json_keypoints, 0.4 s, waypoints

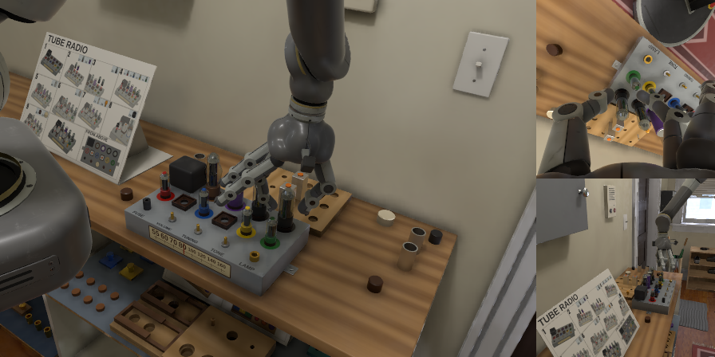R 534 11 150, -3 6 -100, -77 64 6, 37, tips 0 -31 176, 30 121 160, 0 29 178, -30 120 161. Base. Camera 53 -463 610, 57 63 -52, 77 -63 7
{"arm": {"points": [538.2, 4.4, 269.8, 556.0, -6.7, 148.3, 512.6, 29.7, 151.9], "thumb": [0.0, -30.9, 175.6], "index": [30.3, 121.1, 159.9], "middle": [0.0, 29.2, 178.2], "ring": [-30.3, 120.3, 160.7]}, "base": [0.0, 0.0, 0.000]}

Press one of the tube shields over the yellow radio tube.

{"arm": {"points": [638.4, -101.9, 270.4, 667.5, -103.1, 150.5, 627.2, -62.4, 154.0], "thumb": [0.0, -30.3, 175.6], "index": [30.3, 123.3, 157.5], "middle": [0.0, 28.7, 178.3], "ring": [-30.3, 123.9, 157.2]}}
